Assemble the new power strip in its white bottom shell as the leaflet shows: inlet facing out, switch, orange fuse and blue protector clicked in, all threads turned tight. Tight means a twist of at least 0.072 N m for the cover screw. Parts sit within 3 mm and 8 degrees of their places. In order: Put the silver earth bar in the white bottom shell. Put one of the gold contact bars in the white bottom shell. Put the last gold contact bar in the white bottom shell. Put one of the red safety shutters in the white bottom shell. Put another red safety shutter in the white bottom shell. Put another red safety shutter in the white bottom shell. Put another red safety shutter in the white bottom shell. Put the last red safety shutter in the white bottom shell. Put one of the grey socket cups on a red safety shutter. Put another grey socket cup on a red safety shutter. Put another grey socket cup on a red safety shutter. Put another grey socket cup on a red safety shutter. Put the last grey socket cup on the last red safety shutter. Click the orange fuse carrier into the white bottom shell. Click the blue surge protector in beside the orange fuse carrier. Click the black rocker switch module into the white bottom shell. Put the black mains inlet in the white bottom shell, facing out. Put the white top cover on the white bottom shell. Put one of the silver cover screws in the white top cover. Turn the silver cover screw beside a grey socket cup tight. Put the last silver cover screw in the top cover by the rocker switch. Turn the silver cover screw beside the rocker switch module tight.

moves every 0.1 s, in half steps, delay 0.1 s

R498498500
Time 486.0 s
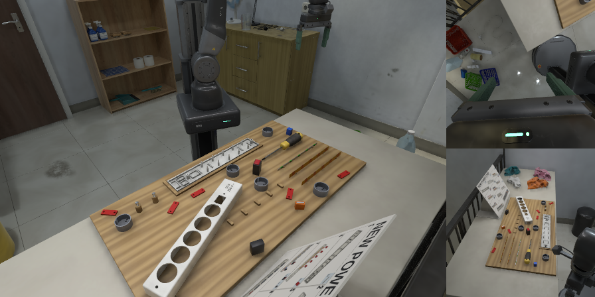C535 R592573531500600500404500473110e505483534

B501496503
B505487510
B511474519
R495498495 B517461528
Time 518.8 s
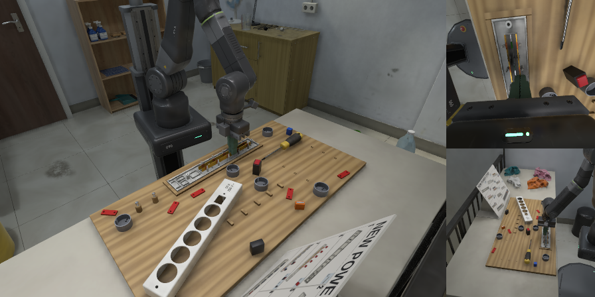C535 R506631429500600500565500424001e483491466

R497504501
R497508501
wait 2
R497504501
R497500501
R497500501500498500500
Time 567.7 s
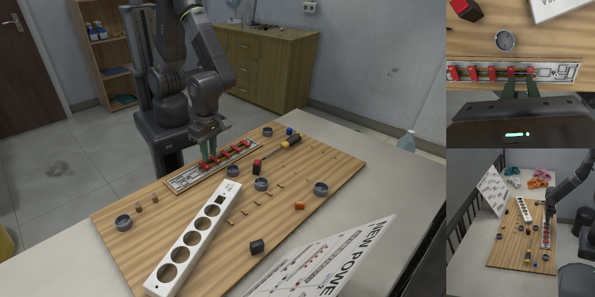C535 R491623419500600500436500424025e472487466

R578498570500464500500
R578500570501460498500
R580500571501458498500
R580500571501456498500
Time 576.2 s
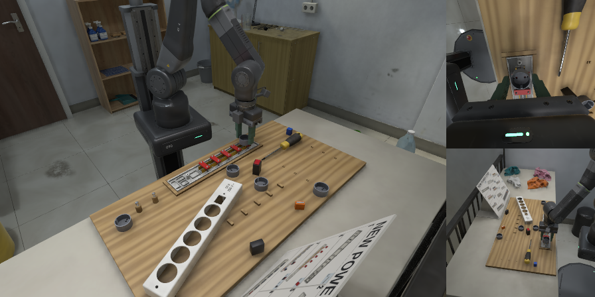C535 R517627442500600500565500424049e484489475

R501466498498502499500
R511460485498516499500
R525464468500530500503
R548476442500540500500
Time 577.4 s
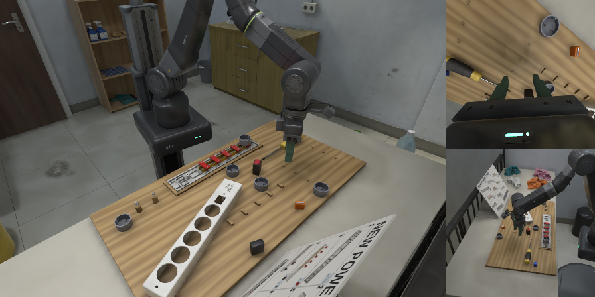C535 R549618404499600500471500404052e498501458

R571506416499562497500
R562522425498560499500
R552538438500556500500
R532540464498540499500
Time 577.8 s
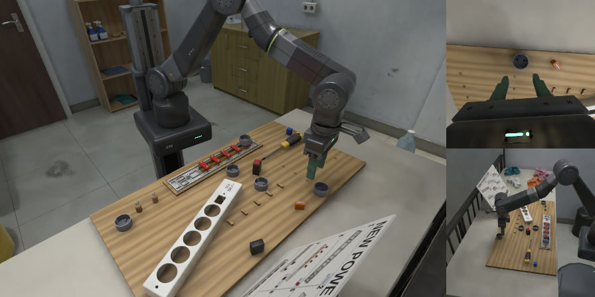C535 R565623385499600500427500431052e512518445

R511534485498520499500
R500518500499508497500
R497506501
hold
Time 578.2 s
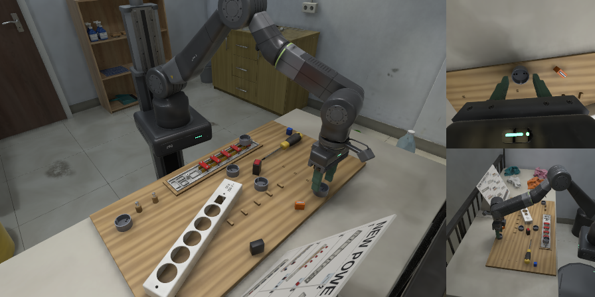C535 R567628383500600500421500439052e514522443

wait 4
R496496500
hold
R497498501
hold
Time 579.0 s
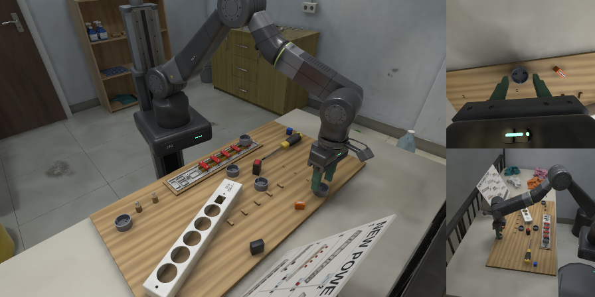C535 R567628383500600500421500439052e514521443

hold
R500510500
R502522501
R502524501
R499518502
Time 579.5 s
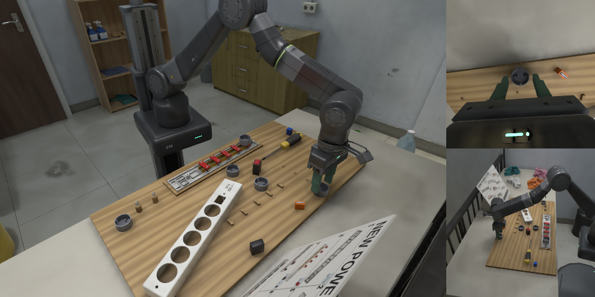C535 R567630383500600500421500439052e515523442

R497510501
hold
hold
R497498501500500500460
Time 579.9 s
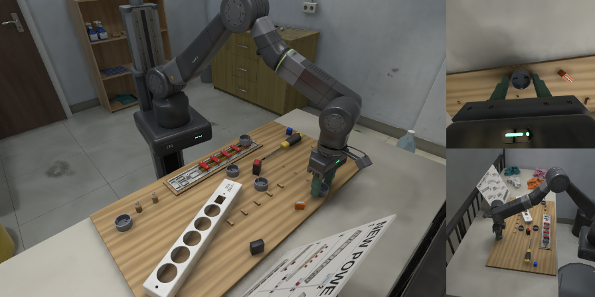C535 R567633383500600500421500439052e515524442

R497498501500500500460
R497498501500500500460
R497498501500500500460
R497498501500500500490
R497498501500500500490
R497498501500500500490
hold
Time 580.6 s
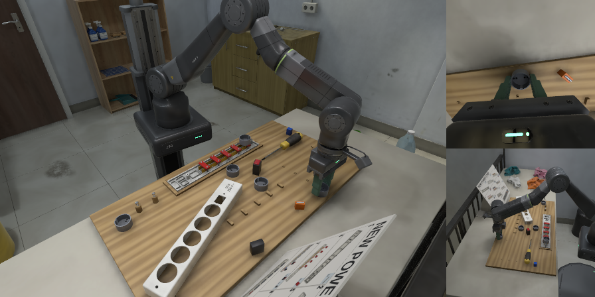C535 R567633383500600500421500439040e515524442

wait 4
R499484502500498500500
R497466503500494500500
R487440510500480500500
R473426521500462500500
R451432541500448500500
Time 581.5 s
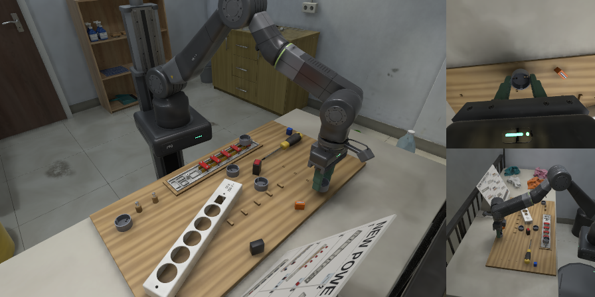C535 R566624385500600500428500431040e511517445

R432454559500440500500
R418474571500436500500
R415490573502436501500
R414498575502436501500
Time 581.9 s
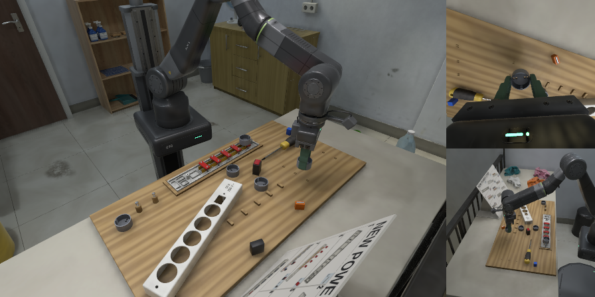C535 R551616398501600499465500406040e499502455

R414500575500436500500
R414498575500436500500
R415498573499436502500
R415498573501440503500
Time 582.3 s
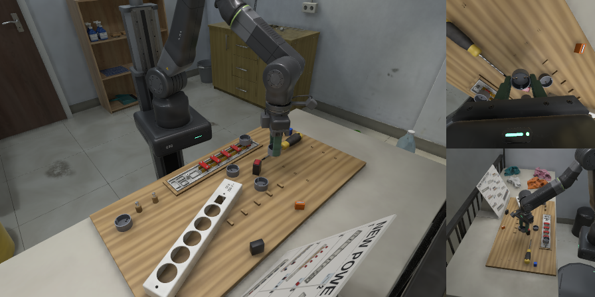C535 R535616412501600500507500400040e490494463

R415500573502446501500
R415506573500450500500
R421514568500454500500
R443526549502462501500
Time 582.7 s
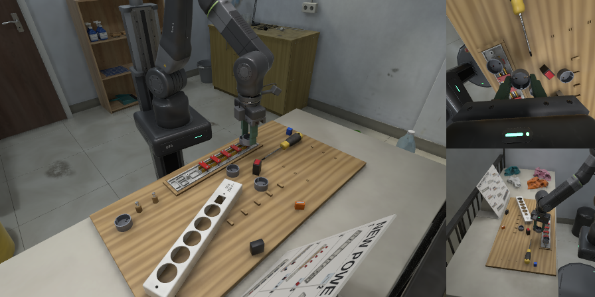C535 R515617429501600499550499414040e475486474

R468536527502472501500
R486536511500484500500
R496528505
R499514502
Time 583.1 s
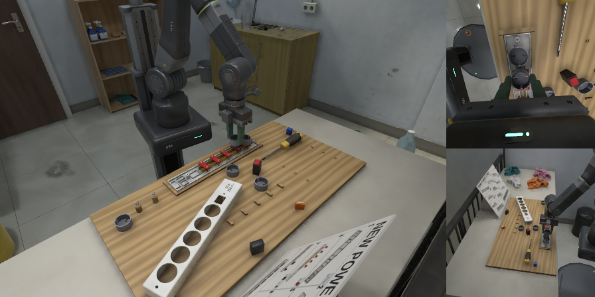C535 R508624435500600500565500424040e478487473

hold
hold
hold
R498500499
hold
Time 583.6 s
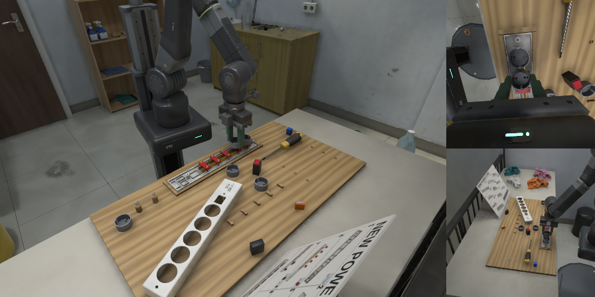C535 R509625435501600500565500424040e479487472

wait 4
R500500500
hold
hold
hold
R500500500
R500504500
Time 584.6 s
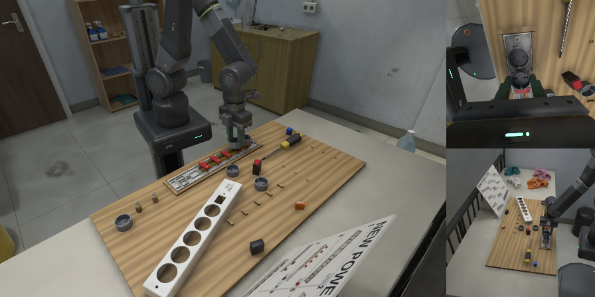C535 R509625434501600500565500424040e479487472

R500506500
R500508500
R500506500
R498504499
